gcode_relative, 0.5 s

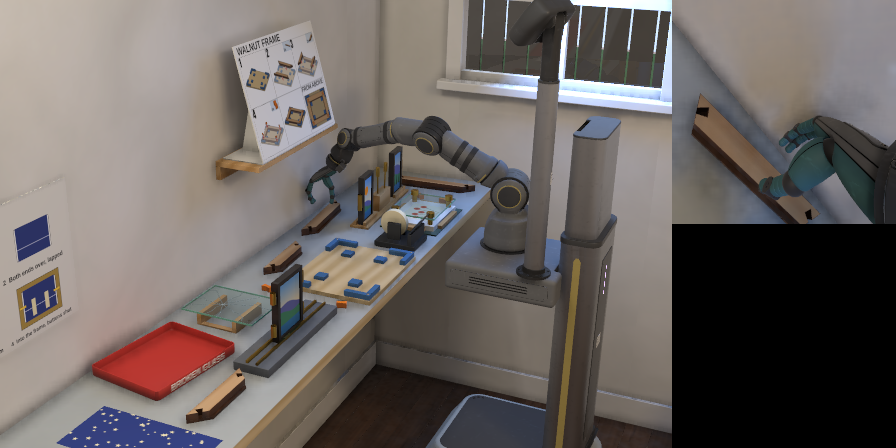R 659 -34 68, -10 -1 -99, 99 12 -10, 49, tips 13 9 105, 18 70 106, 3 70 105. Base. Camera -640 2476 1102, 42 -83 -37, -89 -45 0

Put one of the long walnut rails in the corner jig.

G91 G1 X-0.1 Y0.2 Z-0.6 A0.0 B0.0 C0.0 S49.0
